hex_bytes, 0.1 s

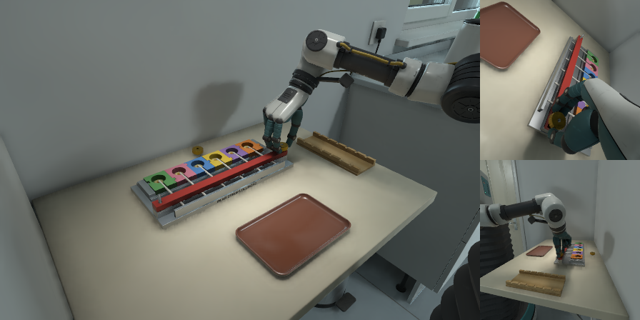R 114 368 664, 1 100 0, -80 1 -59, 25, tips 15 26 124, 24 66 125, 6 66 126, -9 40 63, -21 39 57. Base. Camera 425, 1 53 85, 100 -2 0

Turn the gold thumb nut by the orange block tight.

8008008007FB7FFA4CE5C8008008008008008008027F57F1800800800800800800800800800
